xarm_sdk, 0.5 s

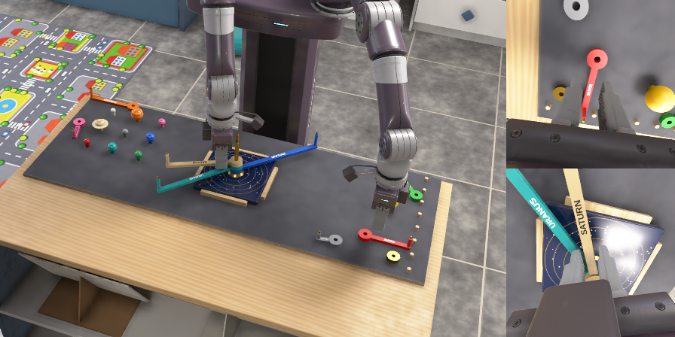R 459 21 66, -1 0 -100, -92 -40 1, 22. L 540 437 82, 0 0 -100, -100 -4 0, 25. Base. Camera 1633 441 1156, -72 -20 -67, -31 95 5
right.set_servo_cartesian([458.8, 21.1, 65.8, 179.4, 0.2, -66.7])
right.set_gripper_position(201)
left.set_servo_cartesian([539.8, 437.2, 81.9, -179.8, 0.0, -88.0])
left.set_gripper_position(224)
base.move(0.0, 0.0, 0.0)

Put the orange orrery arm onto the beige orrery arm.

right.set_servo_cartesian([452.9, 9.7, 92.4, 179.4, -0.1, -68.2])
right.set_gripper_position(197)
left.set_servo_cartesian([539.6, 437.2, 82.1, -179.9, 0.0, -87.9])
base.move(-0.1, 0.1, 0.0)
